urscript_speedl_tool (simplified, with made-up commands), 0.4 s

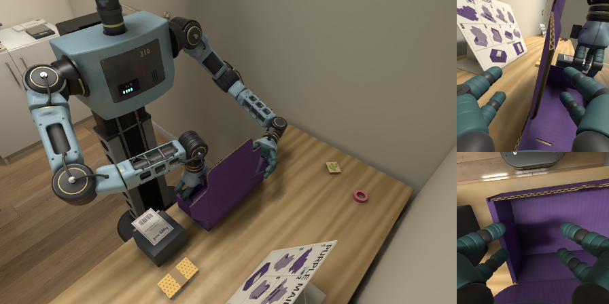R -108 778 592, -3 100 2, 75 1 66, 60, tips 19 -38 120, 19 38 120, -19 38 120, -19 -38 120. L 91 736 669, -44 4 -90, -89 -13 43, 72, tips 19 43 130, 19 -45 130, -19 -45 131, -19 45 130. Base. Camera 865, 0 70 71, 100 0 0

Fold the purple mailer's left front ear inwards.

right: speedl(in_tool([-0.028, 0.045, 0.138, 0.00, -0.01, -0.05]), a=5)
right: rq_move(119)
right: set_thumb([0.000, 0.000, 0.000])
right: set_index([0.000, 0.000, 0.000])
right: set_middle([0.000, 0.000, 0.000])
right: set_ring([0.000, 0.000, 0.000])
left: speedl(in_tool([-0.009, 0.006, -0.108, 0.00, 0.00, 0.00]), a=5)
left: rq_move(85)
left: set_thumb([0.000, 0.005, 0.001])
left: set_index([0.000, 0.000, 0.000])
left: set_middle([0.000, 0.000, 0.000])
left: set_ring([0.000, 0.000, 0.000])
set_base([0.000, 0.000, 0.000])
